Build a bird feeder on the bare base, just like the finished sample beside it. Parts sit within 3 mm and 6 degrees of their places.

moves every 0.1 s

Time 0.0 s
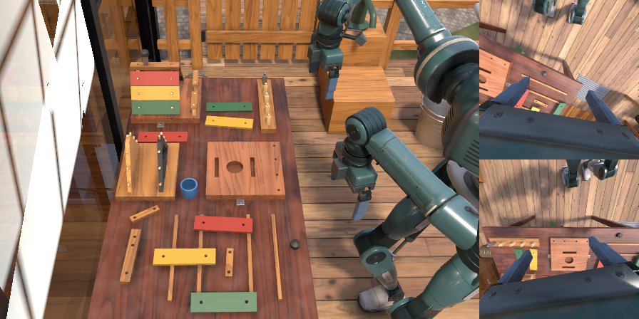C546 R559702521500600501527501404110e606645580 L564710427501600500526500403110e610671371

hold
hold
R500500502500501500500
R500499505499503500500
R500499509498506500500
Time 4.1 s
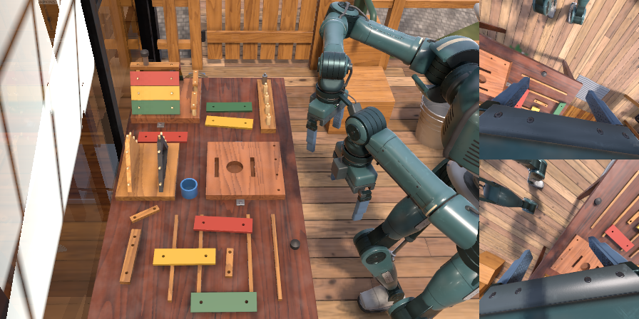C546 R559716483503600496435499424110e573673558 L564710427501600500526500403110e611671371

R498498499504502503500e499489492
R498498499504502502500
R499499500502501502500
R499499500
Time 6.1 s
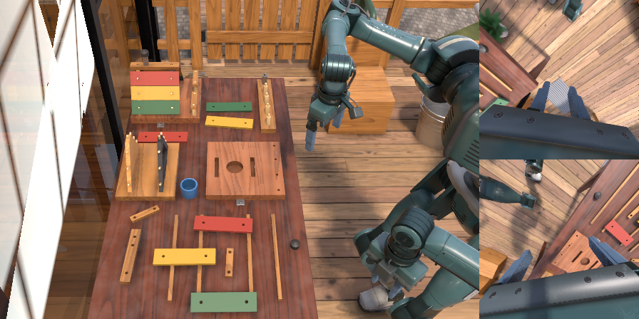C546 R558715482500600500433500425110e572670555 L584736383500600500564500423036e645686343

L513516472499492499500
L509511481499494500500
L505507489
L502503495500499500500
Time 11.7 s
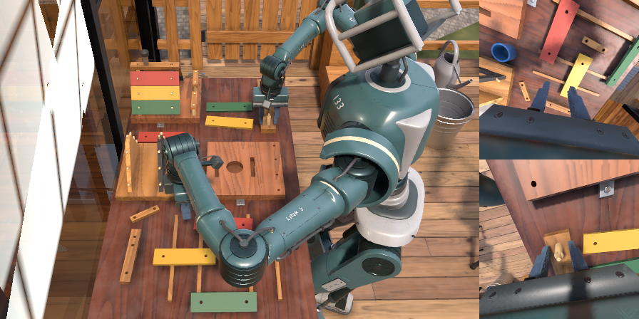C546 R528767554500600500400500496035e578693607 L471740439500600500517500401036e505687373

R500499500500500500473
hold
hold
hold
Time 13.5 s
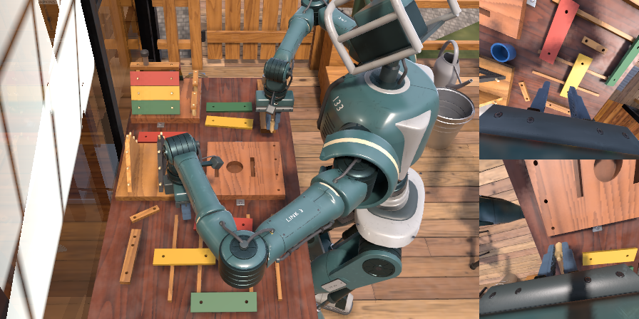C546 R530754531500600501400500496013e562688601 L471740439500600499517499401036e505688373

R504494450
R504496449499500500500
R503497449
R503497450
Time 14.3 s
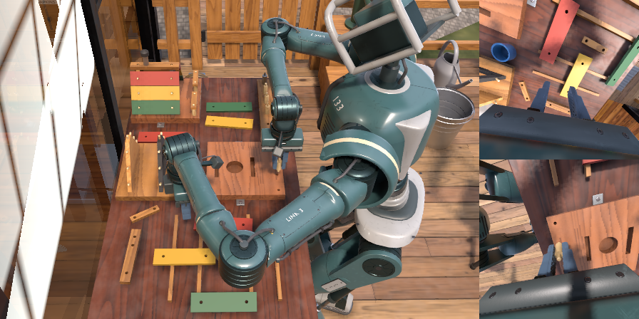C546 R533753488500600500400500496013e529691565 L471740439500600500517499401036e505688373

R502513471
R501517484
R501518494
R500514499
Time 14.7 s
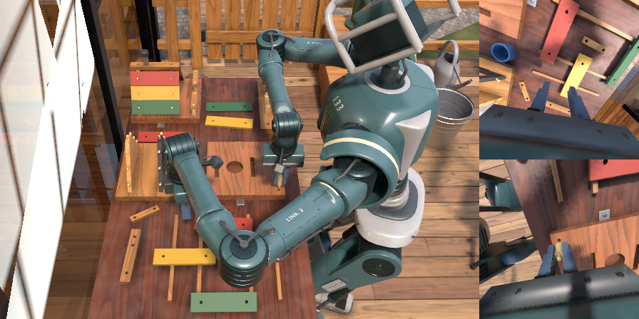C546 R534760482500600500400500497013e526695556 L471740439500600500517500401036e505688373

R500507500
hold
R500500500
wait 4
R500501500
hold
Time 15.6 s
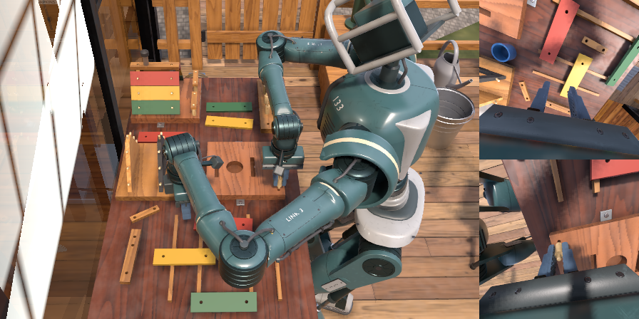C546 R534761482500600500400500496013e526696556 L471740439500600500517500401036e505688373

R499503500
R499505500
R500506500
R501506500
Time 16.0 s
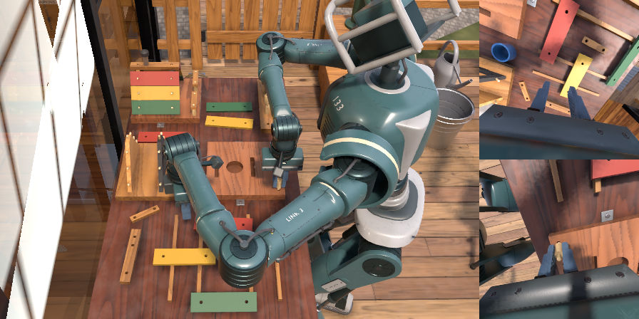C546 R533763482500600500400500496013e526697556 L471740439500600500517500401036e505688373

R500506500
R500505500
R500505500
R500506500
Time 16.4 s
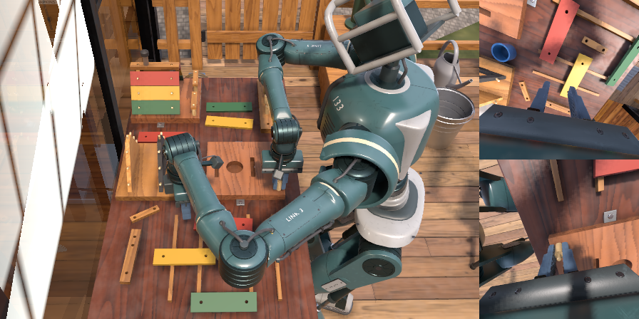C546 R533765482500600500400500496013e526699556 L471740439500600500517500401036e505688373

hold
hold
R500501500500500500510
hold
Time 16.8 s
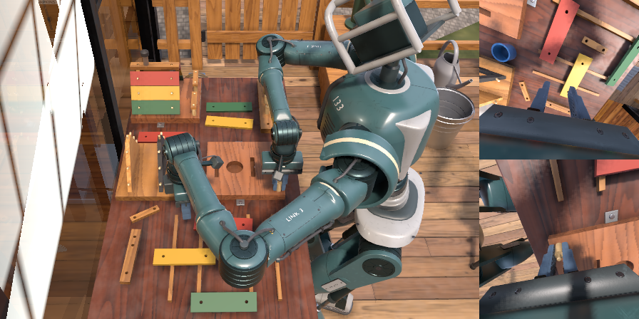C546 R533766482500600500400500496016e527699556 L471740439500600500517500401036e505688373

hold
hold
hold
hold
R500489500
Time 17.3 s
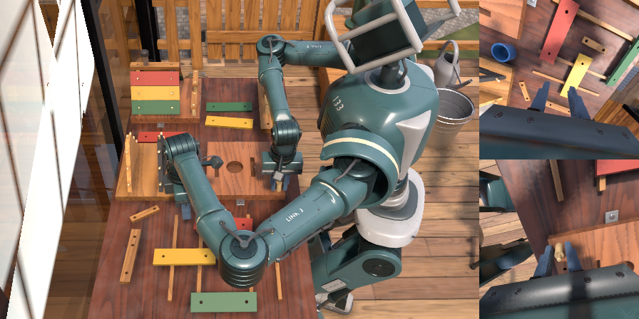C546 R533766482500600500400500496023e527699556 L471740439500600500517500401036e505688373

R500479500
R500474500
R500474502e499481502
R499473511e503482512
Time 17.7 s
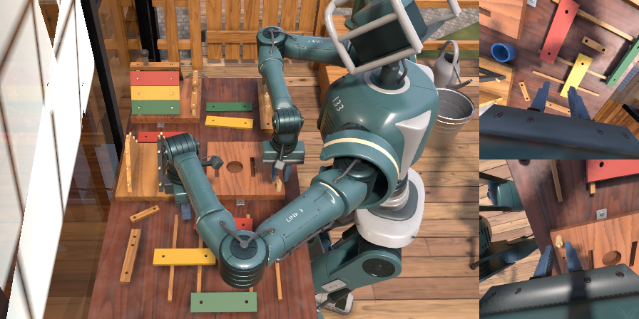C546 R533755482500600500400500496023e526693556 L471740439500600500517500401036e505688373

R498475523500500500511e508483523
R498482538e516488540
R497489550e524493550
R497493554e532494554
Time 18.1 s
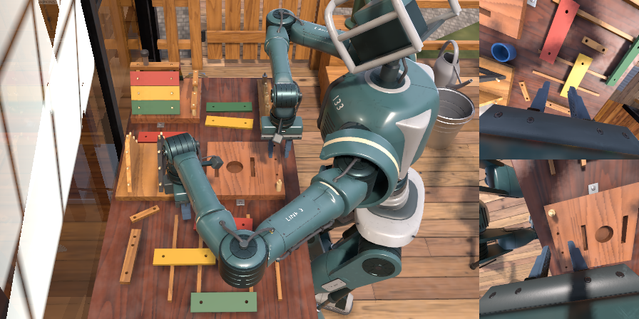C546 R532747500500600499400500496034e533688572 L471740439500600500517500401036e505688373

R497496556
R496498556
R496499556
R497499555
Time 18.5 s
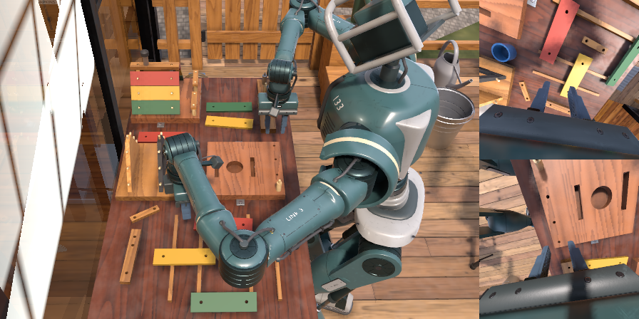C546 R531747524500600499400500496034e551687594 L471740439500600500517500401036e505688373

R497499556
R496500556
R496501557
R496503556e546498516
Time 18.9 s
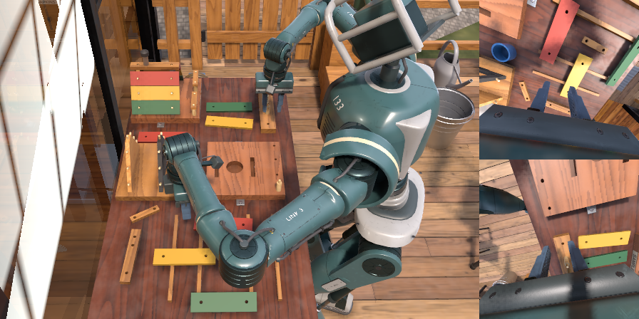C546 R529747548500600499400500497034e574687606 L471740439500600500517500401036e505688373

R497505554
R497509548
R498513538
R498514522
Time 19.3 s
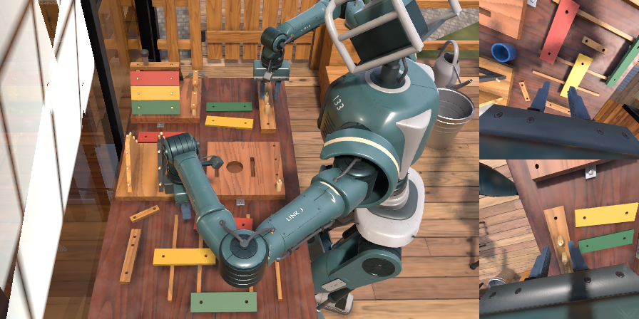C546 R528751567500600500400500497034e589688610 L471740439500600500517500401036e505688373

R499514509
R499509502
hold
hold
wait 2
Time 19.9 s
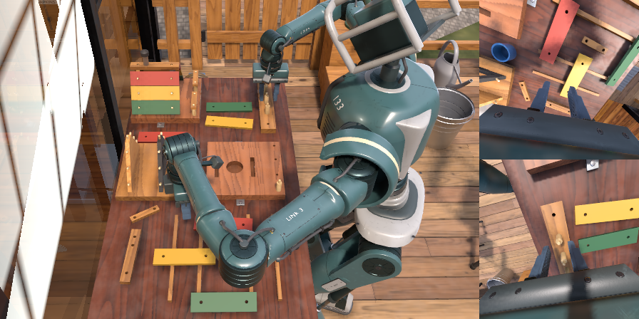C546 R528754568500600500400500496034e589689610 L471740439500600500517500401036e505688373

hold
R501509499
R501518499500501500500
R500523500
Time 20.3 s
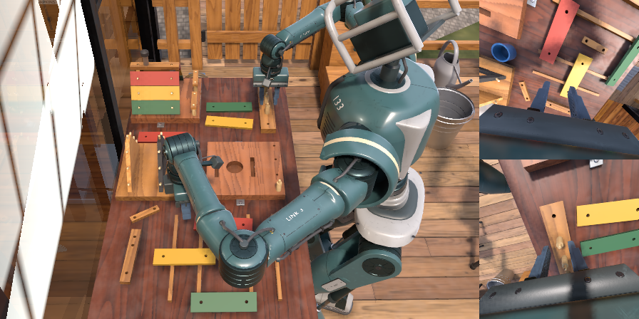C546 R528758568500600500400500497034e589690610 L471740439500600500517500401036e505688373

R500523500
R500520500
R500515500
R500508500
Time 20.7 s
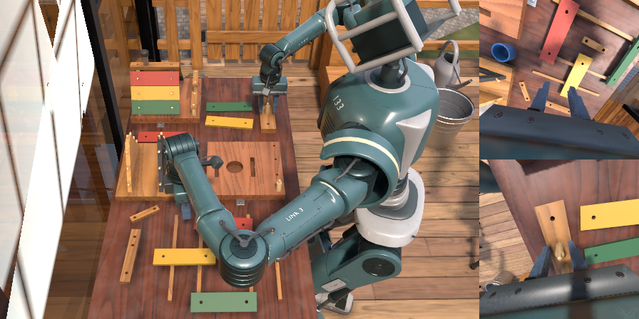C546 R528767568500600500400500497034e588693610 L471740439500600500517500401036e505688373

hold
hold
R500499500500500500474
hold
hold
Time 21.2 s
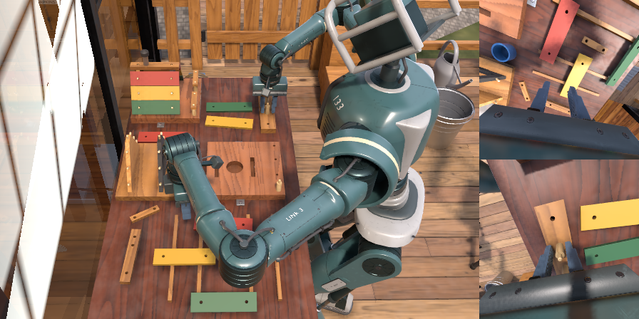C546 R528767568500600500400500497020e588693610 L471740439500600500517500401036e505688373

hold
hold
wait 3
R500495500
R500489500
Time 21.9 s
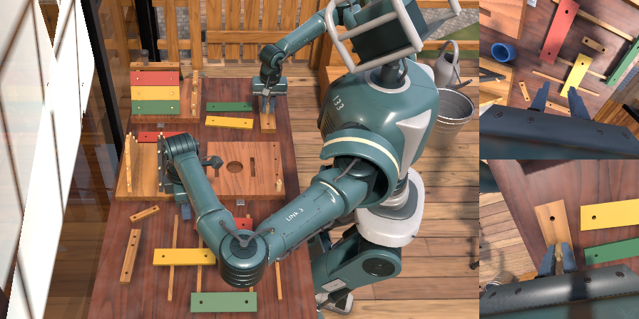C546 R528767568500600500400500497013e588693610 L471740439500600500517500401036e505688373

R500485500
R500484496
R501482482e491493499
R502481465e480492497
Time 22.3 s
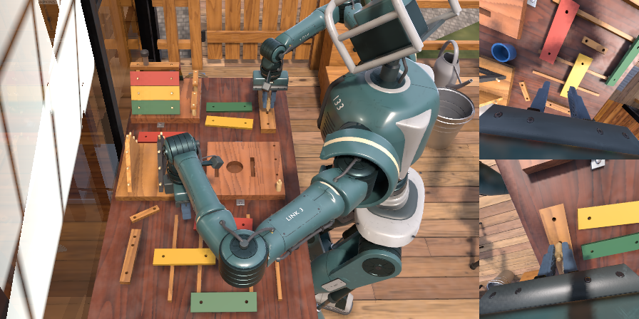C546 R528759565500600500400500497013e587691610 L471740440500600500517500401036e505688373

R503485454e470495494
R504489448
R504492446
R504494445
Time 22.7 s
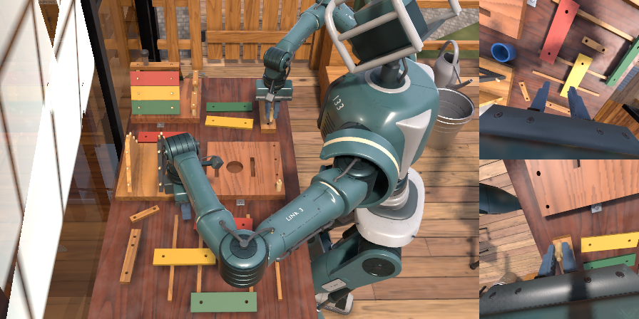C546 R530754543500600500400500497013e571690605 L471740439500600500517499401036e505688373

R504495444
R504496444e450500470
R503497444e451500465
R503499445e454503460
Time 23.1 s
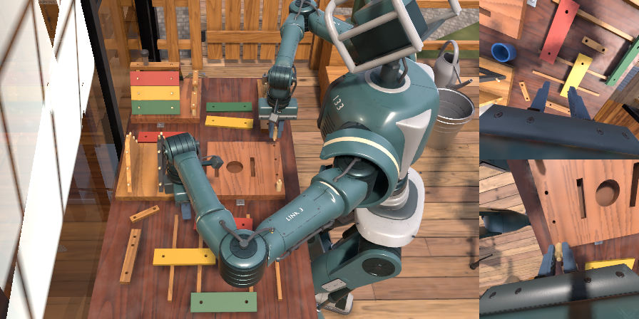C546 R532752519500600500400500497013e549690592 L471740439500600500517500401036e505688373

R504502447e459506457
R504505450e465507457
R503512464
R502518477
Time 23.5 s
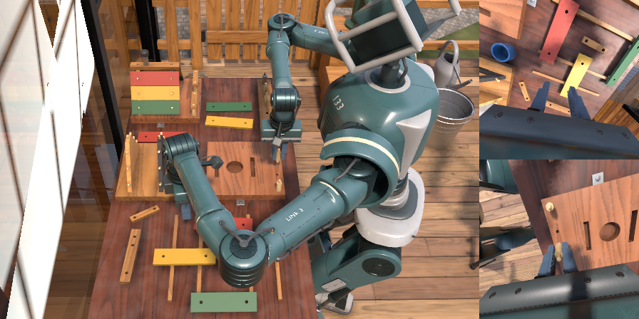C546 R533754499500600500400500497013e534693574 L471740439500600500517500401036e505688373

R500518490
R500515498
R500509500
hold
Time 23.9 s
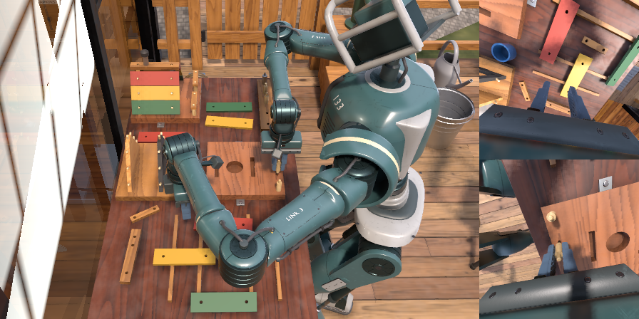C546 R533761496500600500400500497013e533697571 L471740439500600500517500401036e505688373

hold
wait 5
R500501500
R500503501
R500505501
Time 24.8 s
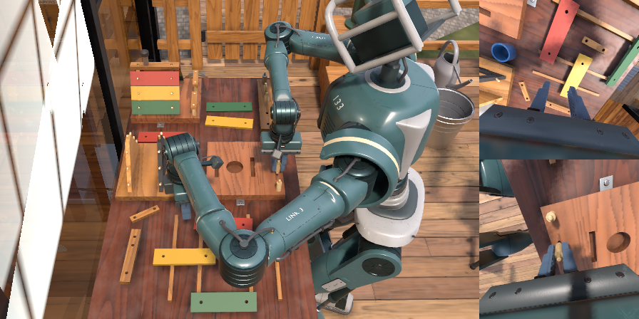C546 R533762496500600500400500497013e533698571 L471740439500600500517500401036e505688373

R500506500
R500506500
R500506500
R500506500
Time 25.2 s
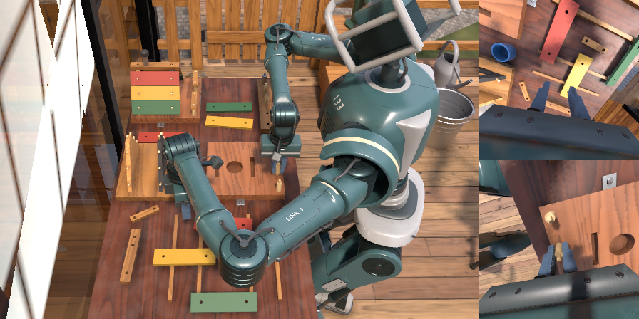C546 R533764496500600500400500497013e533699571 L471740439500600500517500402036e505688373

R500506500
R500505499
R500503499
R500501500
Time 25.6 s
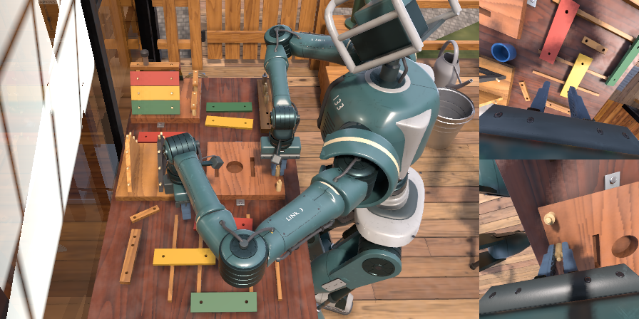C546 R533766496500600500400500497013e533700571 L471740439500600500517500401036e505688373

hold
hold
R500500500500500500510
hold
hold
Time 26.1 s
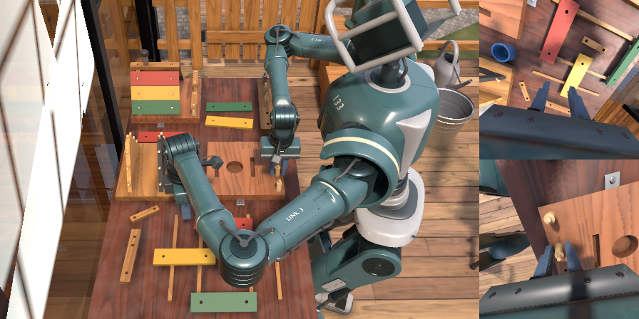C546 R533766496500600500400500497023e533700571 L471740439500600500517500401036e505688373

hold
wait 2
R500490500
R500480500
R500475500
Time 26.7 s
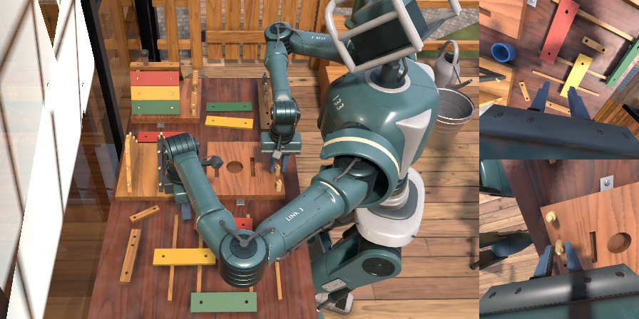C546 R533762496500600500400500497023e533698571 L471740439500600500517500401036e505688373

R500473502
R499474512
R498476525500500500511
R497482540
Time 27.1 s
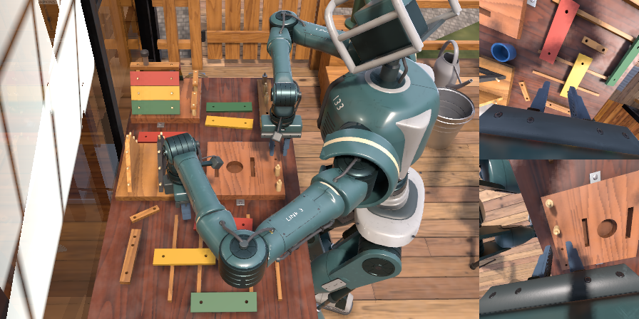C546 R533749504500600499400500497031e536691577 L471740439500600500517500401036e505688373

R497489549
R497494554
R497496555
R497498555
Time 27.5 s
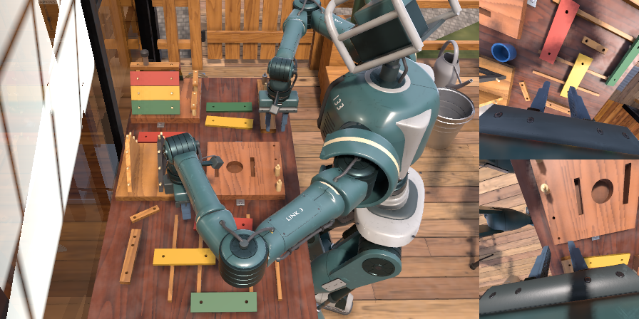C546 R531747524500600499400500497034e554689596 L471740439500600500517500401036e505688373

R496499555e550494531
R496499555
R496499555
R497500555
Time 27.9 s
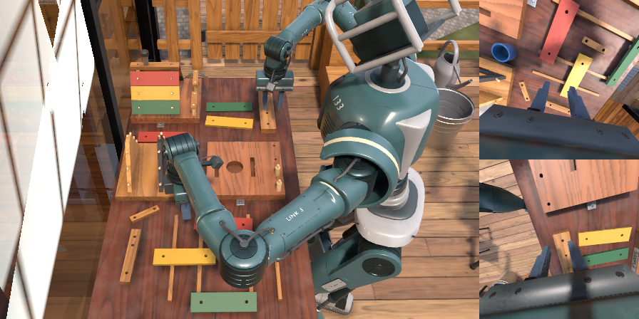C546 R530747551500600499400500497034e576687607 L471740439500600500517500401036e505688373

R497501555
R496503554
R496505552
R497509546
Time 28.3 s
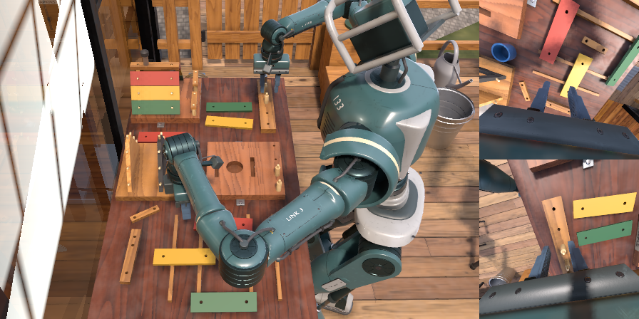C546 R528748571500600499400500497034e592688610 L471740439500600500517500401036e505688373

R497512537
R498514522
R499514509
R500509501
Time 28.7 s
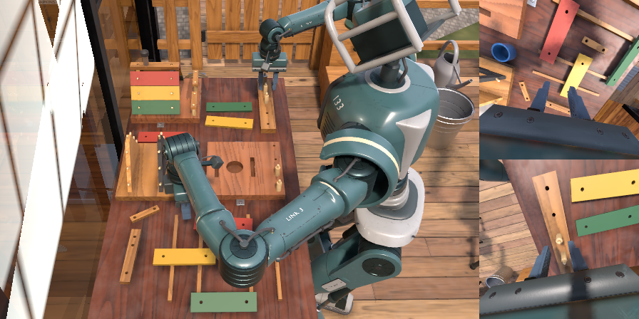C546 R528754582501600500400501497034e596690611 L471740439500600500517500402036e505688373

hold
hold
hold
hold
R500509500500499500500
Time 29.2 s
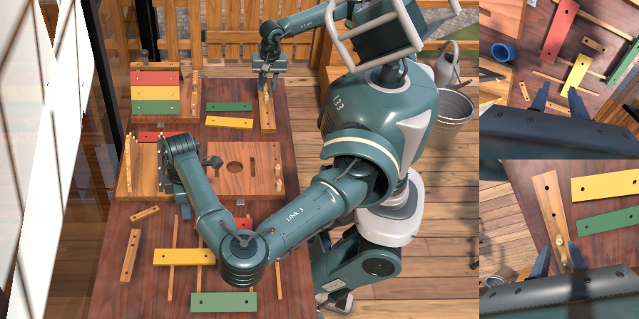C546 R528755582500600500400500497034e596690611 L471740439500600500517500401036e505688373

R500518499
R500523499
R499523500e496502500
R500520500
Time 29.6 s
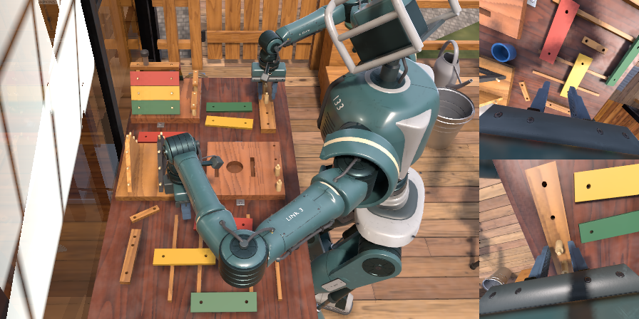C546 R528764582501600500400501496034e595692611 L471740439500600500517500401036e505688373

R500514501
R501508500
hold
R500500500
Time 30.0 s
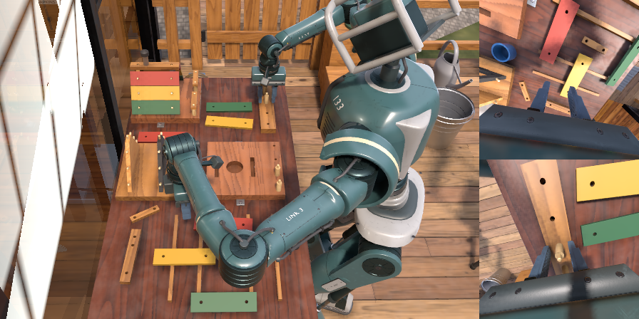C546 R528767582500600500400500496034e594692610 L471740439500600500517500401036e505688373

R499499500501500500474
hold
R500500500
hold
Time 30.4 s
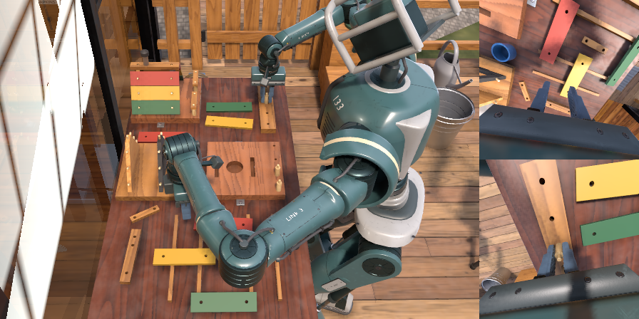C546 R528767582500600501400500496014e594692610 L471740439500600500517500401036e505688373

hold
hold
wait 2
R500494500
R500489500
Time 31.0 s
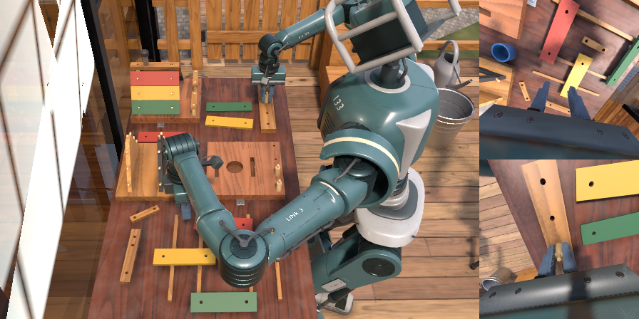C546 R528765582500600501400500496013e594692610 L471740439500600500517500401036e505688373

R500485499
R501484496
R501482483
R502482467
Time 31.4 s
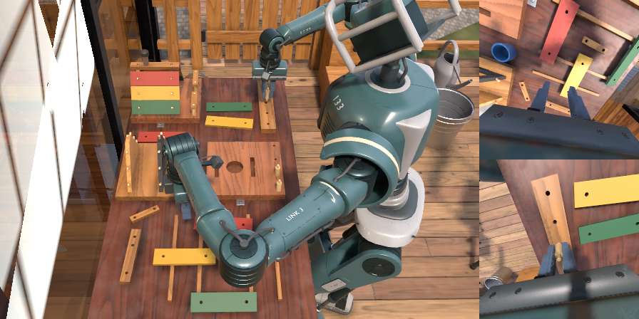C546 R528758577500600501400500497013e594691611 L471740440500600500517500401036e505688373

R503485455
R504488449
R504491447499500500500e469498495
R504494446e462497491
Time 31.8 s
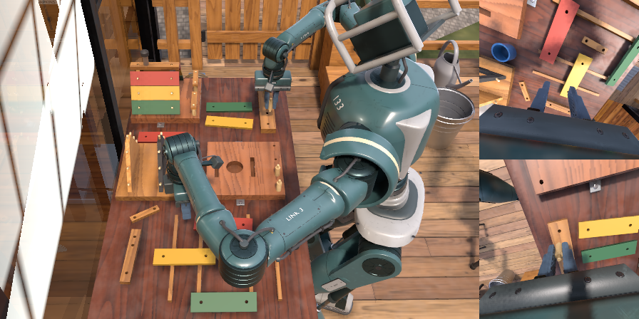C546 R530753555500600500400500496013e583690609 L471740439500600500517500401036e505688373

R504495445
R504496446
R504497446
R504499446
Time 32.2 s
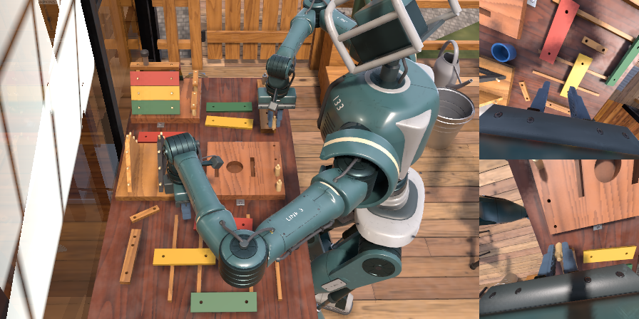C546 R531752531500600500400500496013e563691601 L471740439500600500517499401036e505688373

R504502448
R504506452
R503513465
R501518480
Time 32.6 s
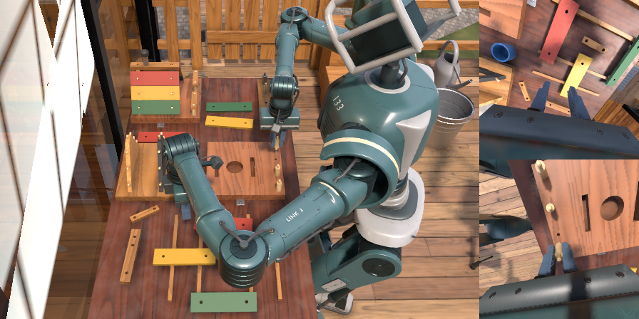C546 R533756513500600500400500496013e546694588 L471740439500600500517500401036e505688373

R501518492
R500514498
R500509500
hold
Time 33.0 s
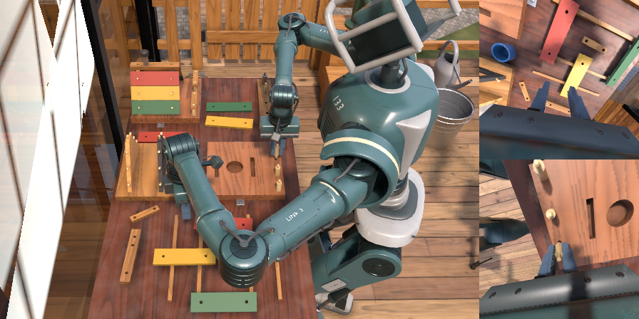C546 R533761512500600500400500497013e544698586 L471740439500600500517500401036e505688373

hold
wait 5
R499501500
R499503500
R500505500
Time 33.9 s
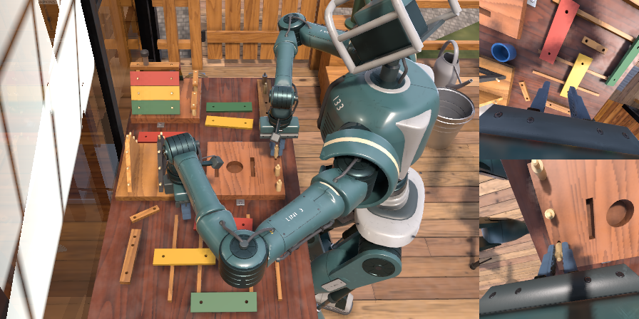C546 R533762512500600500400500496013e544699586 L471740439500600500517500402036e505688373

R500506500
R500506500
R500506500
R500505500
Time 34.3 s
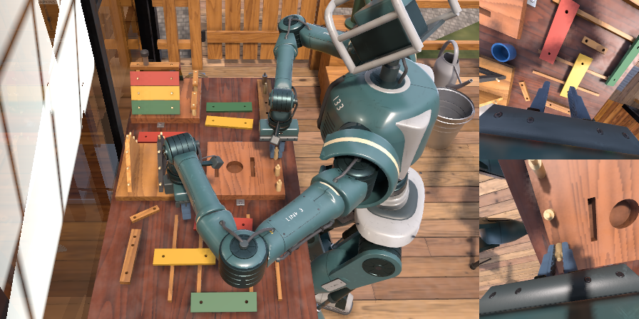C546 R533764512500600500400500496013e545700586 L471740439500600500517500402036e505688373

R500505500
R500506500
hold
hold
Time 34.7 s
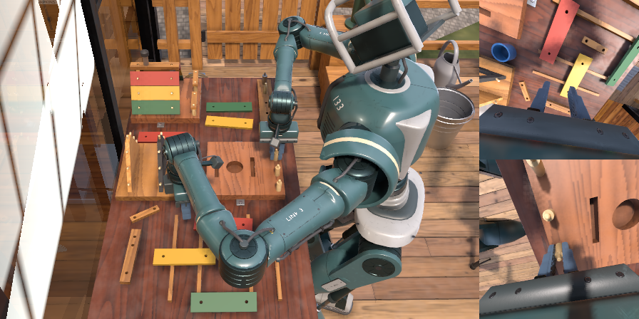C546 R533766512500600500400500496013e545701586 L471740439500600500517500401036e505688373

hold
R500500500500500500510
hold
hold
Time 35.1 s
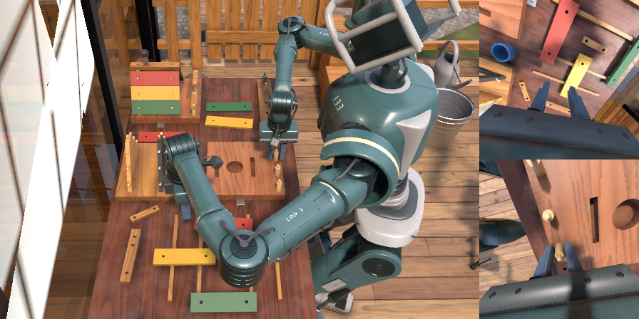C546 R533766512500600500400500496023e545701586 L471740439500600500517500401036e505688373

hold
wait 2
R500490500e499491502
R500480500
R500475500
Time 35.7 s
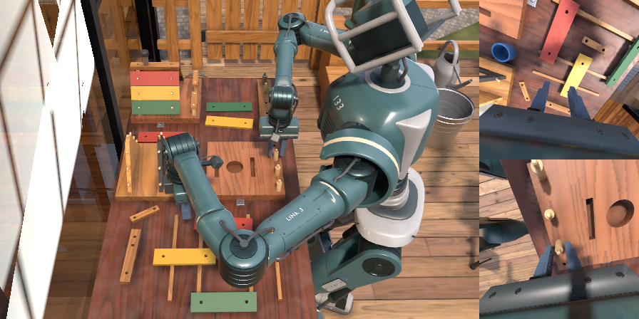C546 R533760512500600500400500496023e544698586 L471740439500600500517500401036e505688373

R501474502
R499473511
R499476522500500500511
R498482536
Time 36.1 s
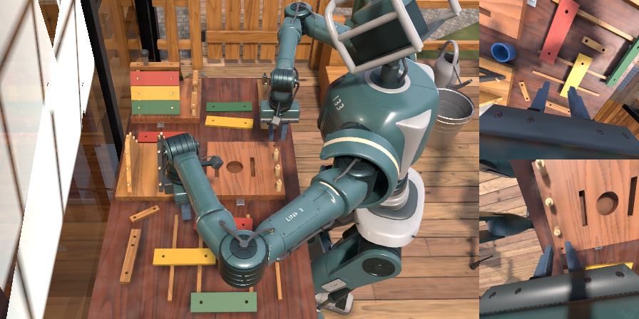C546 R532750519500600500400500496028e548692591 L471740439500600500517500401036e505688373

R497489547
R496494553
R496496554
R496497555
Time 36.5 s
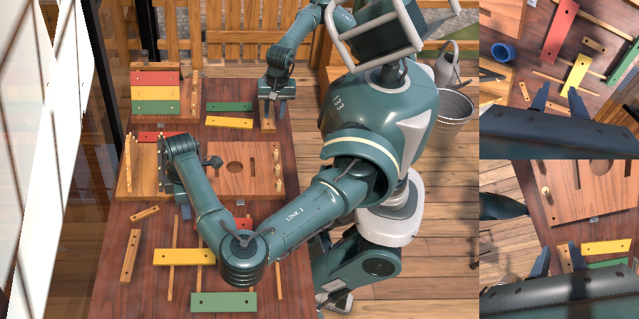C546 R531747542500600499400500497034e568689604 L471740439500600500517500401036e505688373

R497498555e547495517
R496499554e542495512
R496500553
R496500554
